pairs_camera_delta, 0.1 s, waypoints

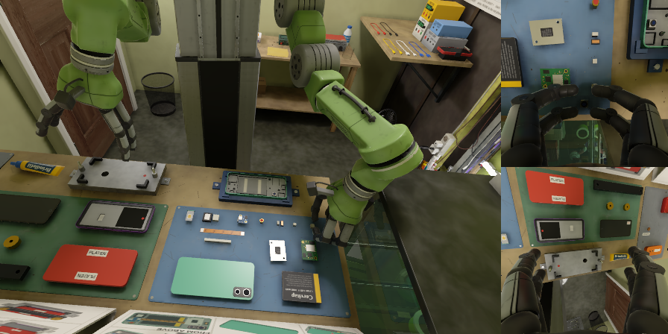R -312 -56 517, -38 72 58, -92 -30 -23, 126, tips 18 -74 147, 18 74 147, -18 74 147, -18 -74 147. L 162 142 616, -27 66 70, 9 -70 70, 16, tips 18 16 131, 18 -16 131, -18 -17 131, -18 16 131. Base. Camera 550, 7 -70 -71

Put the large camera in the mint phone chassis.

R: position x=+0 y=-1 z=+0 thumb thumb_x=+0 thumb_y=+0 thumb_z=+0 index index_x=+0 index_y=+0 index_z=+0 middle middle_x=+0 middle_y=+0 middle_z=+0 ring ring_x=+0 ring_y=+0 ring_z=+0 | L: position x=+1 y=+1 z=+1 rotation rx=+0.0 ry=+1.0 rz=+1.0 thumb thumb_x=+0 thumb_y=+0 thumb_z=+0 index index_x=+0 index_y=+0 index_z=+0 middle middle_x=+0 middle_y=+0 middle_z=+0 ring ring_x=+0 ring_y=+0 ring_z=+0 | base forward=+0 left=+0 turn_left=+0.0
